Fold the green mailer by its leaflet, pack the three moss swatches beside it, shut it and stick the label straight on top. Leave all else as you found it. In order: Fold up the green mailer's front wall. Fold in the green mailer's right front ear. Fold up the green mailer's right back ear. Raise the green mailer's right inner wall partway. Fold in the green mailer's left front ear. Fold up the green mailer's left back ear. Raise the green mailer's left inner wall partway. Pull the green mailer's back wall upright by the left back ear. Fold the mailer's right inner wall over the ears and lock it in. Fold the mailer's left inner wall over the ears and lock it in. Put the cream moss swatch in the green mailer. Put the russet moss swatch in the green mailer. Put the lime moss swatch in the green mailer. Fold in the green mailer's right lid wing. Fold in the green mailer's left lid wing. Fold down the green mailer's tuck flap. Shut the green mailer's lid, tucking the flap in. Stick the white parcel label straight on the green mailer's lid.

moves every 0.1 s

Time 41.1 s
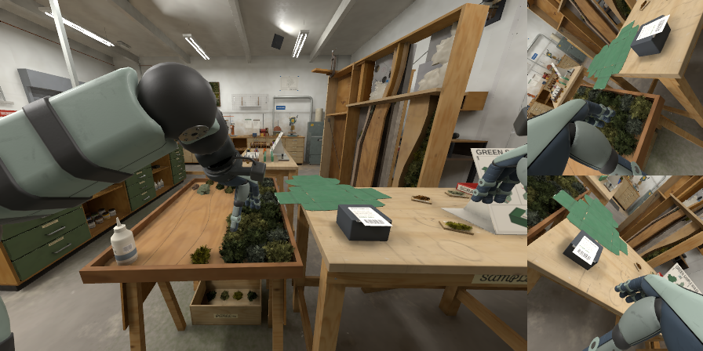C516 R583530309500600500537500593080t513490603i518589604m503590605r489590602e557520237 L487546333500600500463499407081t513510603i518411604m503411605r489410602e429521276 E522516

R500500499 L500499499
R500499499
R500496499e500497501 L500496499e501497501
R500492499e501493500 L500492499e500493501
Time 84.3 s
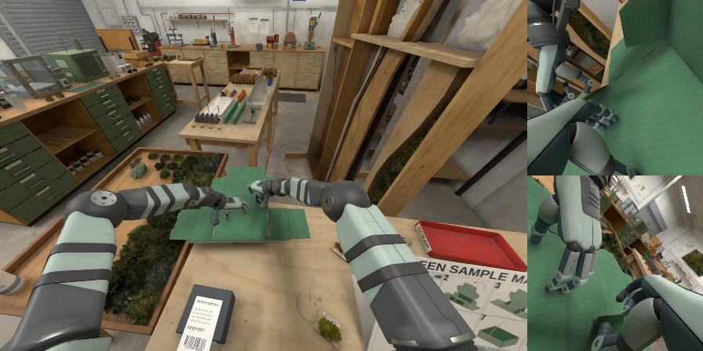C543 R486654380485598514429479568022t514516591i513564591m505537562r492534556e538572307 L468663361501600502413502451067t505501603i517423606m503420605r490418602e413575302 E500543

R523479499e521476499
R527481497499502500500e520475498
R534483493496511498500e514466494
R540485488493522497500
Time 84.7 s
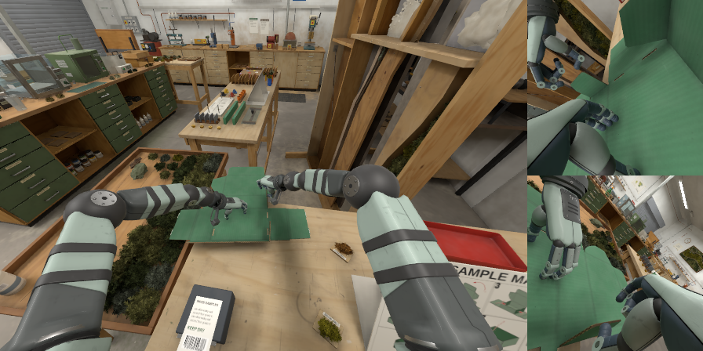C543 R498645378487598513433482572022t513515591i513564591m505537562r492534556e546560306 L468664361502600502413502451068t505501603i517423606m503420605r490418602e412575302 E500543

R545486485492528496500
R548489483491528495500
R547492482491528495500
R542496482491529495500
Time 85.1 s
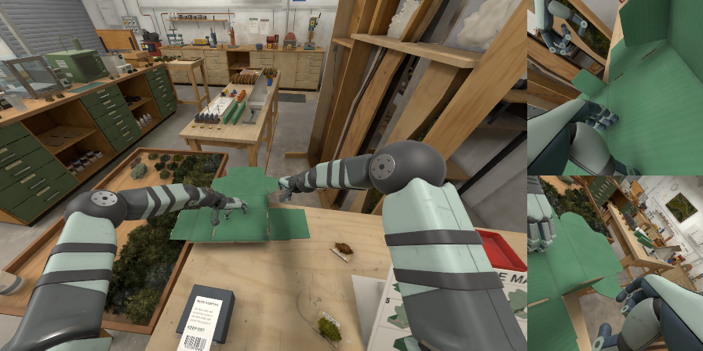C543 R518640370496600504467495594022t513515591i513564591m505537562r492534556e550544300 L468664361501600502413502451068t505501603i517423606m503420605r490418602e412575303 E500543

R535502481491529498500
R528508480490529501500
R523513480490529502500
R519516479491530502500
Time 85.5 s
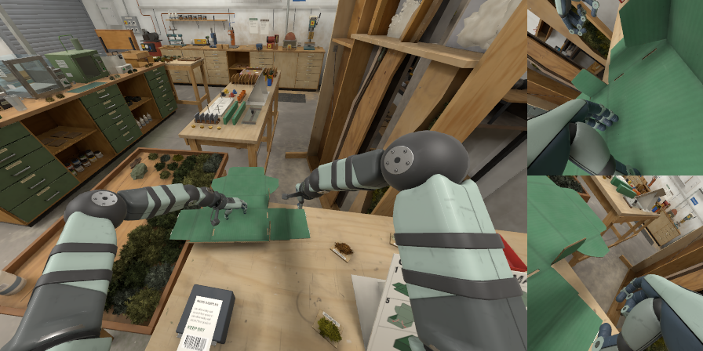C543 R531643361496600492509508599022t513515591i513564591m505537562r492534556e550540298 L468664361501600502413502451068t505501603i517423606m503420605r490418602e412575303 E500543

R517518478491530502500
R517519479490529502500
R516521481491529502500
R514525483492528502500
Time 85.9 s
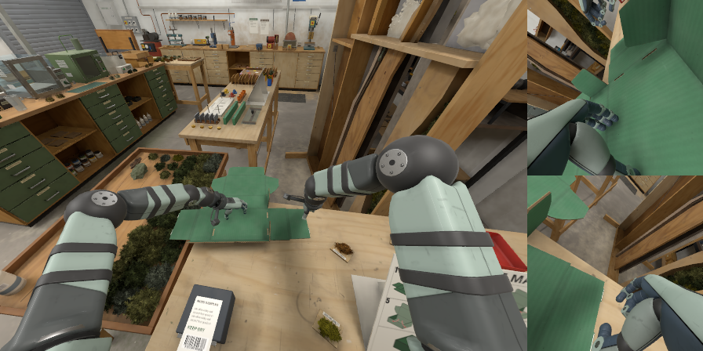C543 R538650352487598483549522584022t513515591i513564591m505537562r492534556e550544300 L468664361501600502413502451068t505501603i517423606m503420605r490418602e413575303 E500543

R510530489494518501500
R506532494
R502523497
hold
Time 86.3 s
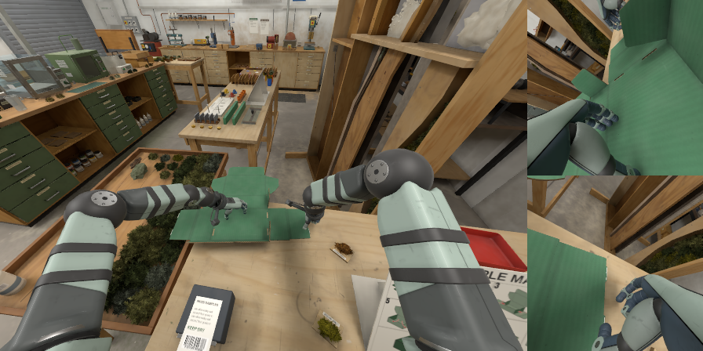C543 R541661348483596480562526574022t513515591i513564591m505537562r492534556e550552304 L468664361502600502413502451068t505501603i517423606m503420605r490418602e412575302 E500543

hold
hold
hold
R499509505
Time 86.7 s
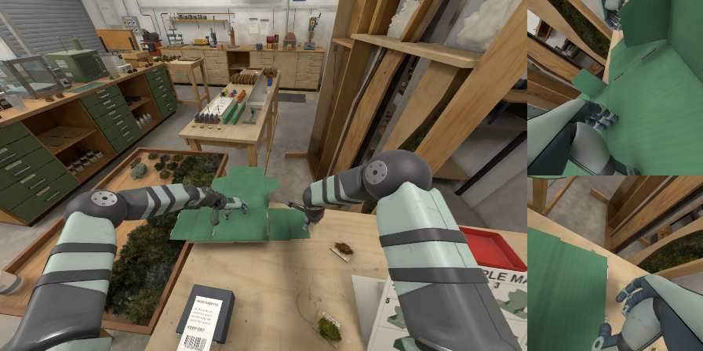C543 R540662348483597480562526574022t513515591i513564591m505537562r492534556e550552304 L468664361501600502413502451068t505501603i517423606m503420605r490418602e412575302 E500543

R497516508500499500500
R495514506
R494505503
R489500501
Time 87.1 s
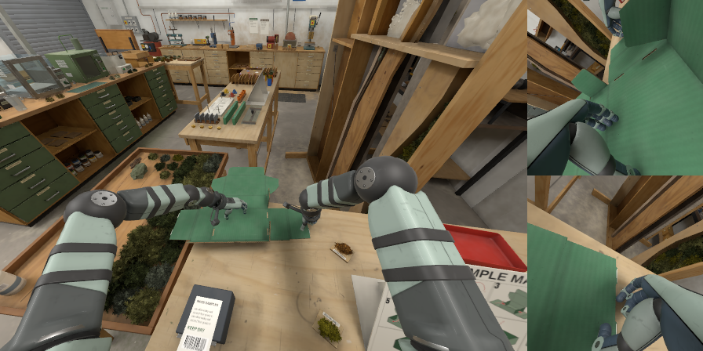C543 R538666349483597480561526575022t513515591i513564591m505537562r492534556e549556305 L468664361502600502413502451068t505501603i517423606m503420605r490418602e412575302 E500543

R486499500
R486500501i500498500
R489498502i501495500
R489490503i501493499
